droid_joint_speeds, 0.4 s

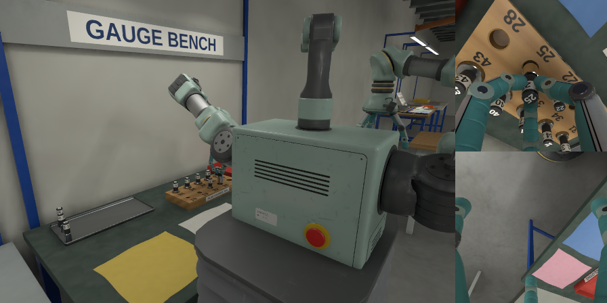R joints 116 15 -86 89 -108 124 124, 453 -21 1181, 0 0 -100, 0 100 0, 142, tips 0 -82 147, 71 41 147, -71 41 147. L joints -29 119 -6 88 140 -67 88, 392 587 959, -1 0 -100, -26 -96 0, 12, tips 0 12 146, 12 -7 146, -13 -8 146. Torso joints 373. Base. Camera -482 -213 1372, 73 63 -26, 65 -76 0

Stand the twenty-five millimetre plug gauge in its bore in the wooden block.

[0.00, 0.00, 0.00, 0.00, 0.00, 0.00, 0.00, 0.00, 0.000, 0.000, 0.000, 0.000, 0.000, 0.000, 0.000, 0.000, 0.000, -0.06, 0.01, 0.02, 0.00, -0.04, 0.04, 0.02, 0.92, 0.000, 0.000, 0.000, 0.000, 0.000, 0.000, 0.000, 0.000, 0.000, 0.000, 0.000, 0.000, 0.000]
